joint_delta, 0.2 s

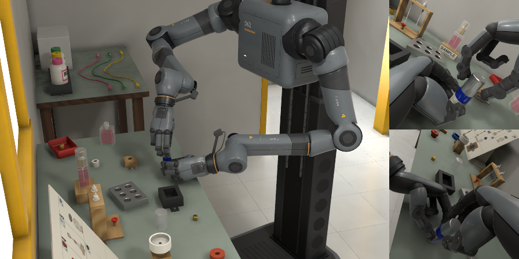R joints 51 50 -73 120 38 -54 41, 493 13 84, 0 -2 -100, 68 74 -1, 30, tips 17 23 123, 26 70 124, 6 69 124, -13 40 66. L joints -14 20 -32 111 27 -14 60, 492 25 35, 24 -91 -33, -97 -25 -1, 19, tips 17 -26 123, 25 -62 125, 6 -61 124, -14 -43 56. Torso joints 668. Base. Camera 1180 1387 884, -45 -78 -43, -86 50 -1

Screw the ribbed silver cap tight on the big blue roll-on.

R500500500499501500500493t500504500i500496500m500496500r500500500 L501500500498500500500485t507455478i497528486m500519491r500500500 B500500500
